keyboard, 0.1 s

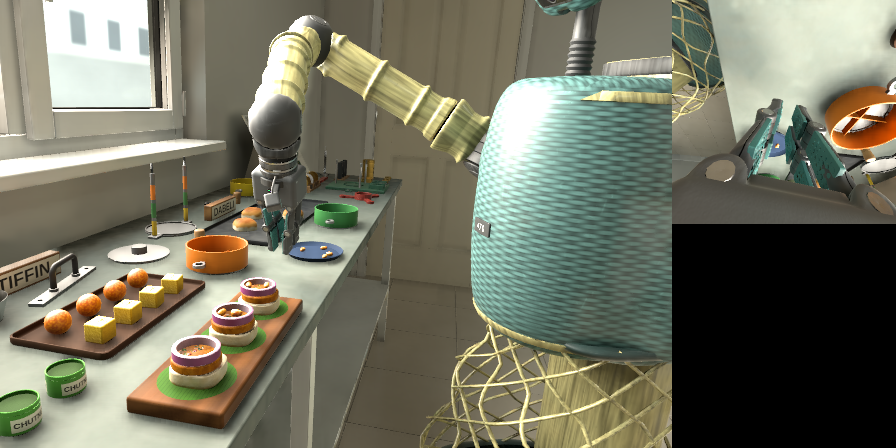R -85 250 872, 4 93 36, -95 -9 31, 16. Camera 331, 1 24 97, 100 -5 0

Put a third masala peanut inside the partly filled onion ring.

> d4 f3 w24 l1
